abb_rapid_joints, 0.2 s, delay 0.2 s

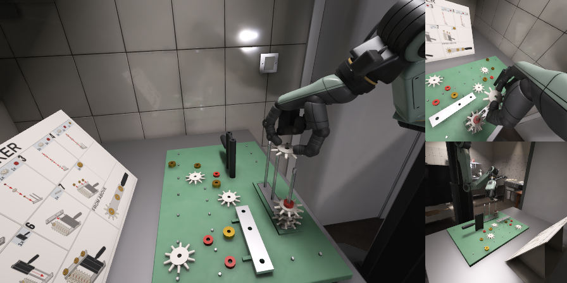R joints -32 0 129 -39 -109 72, 481 113 205, 17 12 -98, 58 -82 0, 16, tips 23 31 129, 23 80 131, 8 54 76, -13 52 67. Torso joints 816. Base. Camera 631 481 422, 2 -89 -46, -100 0 -4
MoveAbsJ [-32.4,-0.4,128.8,-39.0,-109.3,71.5], vmax, fine, tool0;
g_MoveTo 16.3;
Set_thumb [22.6,31.2,129.2];
Set_index [23.3,79.6,130.7];
Set_middle [7.9,53.5,75.9];
Set_ring [-13.3,52.2,67.3];
Set_torso [815.7];
Set_base [0.0,0.0,0.0];

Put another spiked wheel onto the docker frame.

MoveAbsJ [-33.6,-0.4,128.2,-39.3,-109.5,72.7], vmax, fine, tool0;
g_MoveTo 1.0;
Set_thumb [22.6,35.8,126.9];
Set_index [24.4,73.3,128.2];
Set_middle [7.9,53.1,76.5];
Set_ring [-13.3,51.6,67.2];
Set_base [0.1,0.0,0.0];
